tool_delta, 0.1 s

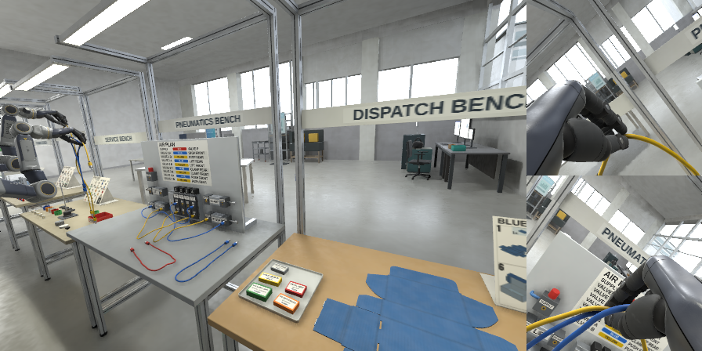R -1028 4 1248, 35 74 57, 39 -67 63, 0, tips 11 42 124, 18 54 126, 4 57 124, -13 50 122, -28 51 109. L -1293 -125 1469, 36 74 57, -40 67 -63, 0, tips 17 -40 126, 22 -55 127, 4 -54 123, -13 -49 122, -27 -51 109. Base. Camera 1416, -1 19 98, 100 6 0

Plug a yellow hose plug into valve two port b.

R500500500500500500501t507527488i502484493m500494497r500498499 L500500500t502469486i498517493m500503499 B501506500
